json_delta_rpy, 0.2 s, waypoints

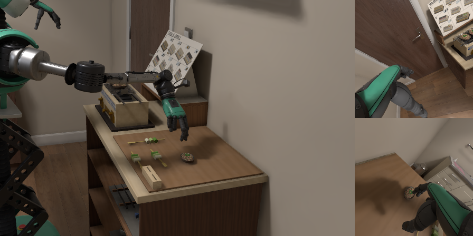R 568 -481 912, 1 0 -100, -3 -100 0, 80, tips 15 -1 124, 23 95 126, 6 94 125, -10 40 66, -21 39 60. L 364 497 1189, 0 0 -100, -100 0 0, 96, tips 15 12 123, 21 -106 124, 4 -106 125, -13 -107 122, -28 -104 102. Base. Camera -258 -1741 1525, 51 79 -34, 85 -53 5

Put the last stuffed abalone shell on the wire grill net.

{"right": {"position": {"x": -0.7, "y": -56.0, "z": -16.9}, "rotation": {"roll": 0.0, "pitch": 0.1, "yaw": -8.8}, "thumb": {"thumb_x": 0.1, "thumb_y": -0.7, "thumb_z": -0.1}, "index": {"index_x": 0.9, "index_y": 0.5, "index_z": 0.0}, "middle": {"middle_x": 0.1, "middle_y": 0.8, "middle_z": 0.0}, "ring": {"ring_x": 0.0, "ring_y": 0.0, "ring_z": -0.1}, "little": {"little_x": 0.2, "little_y": 0.0, "little_z": 0.1}}, "left": {"position": {"x": -0.1, "y": 0.0, "z": 0.2}, "rotation": {"roll": 0.1, "pitch": 0.0, "yaw": 0.1}}, "base": {"forward": 0.1, "left": 0.0, "turn_left": 0.0}}
